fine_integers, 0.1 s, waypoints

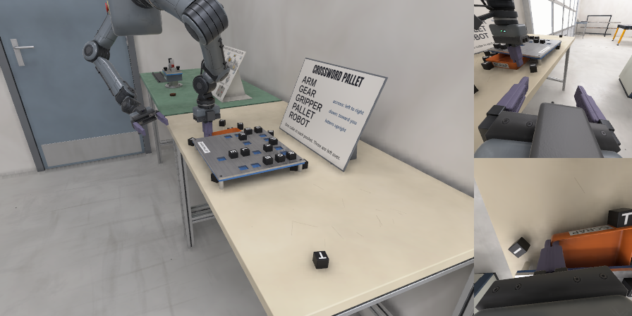R 191 -304 865, 0 0 -100, 99 13 0, 2. L 1 -184 894, 34 -92 -17, -93 -31 -18, 94. Base. Camera -97 -1391 1324, 32 84 -45, 93 -36 -2
19052,-30404,86502,-20721,-23590,6,190,114,-18353,89378,15443,-12971,14687,9400,0,0,0

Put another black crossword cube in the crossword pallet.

17870,-28835,86402,-20773,-23353,-11,0,105,-18264,89355,15445,-12977,14683,9400,-2,10,0
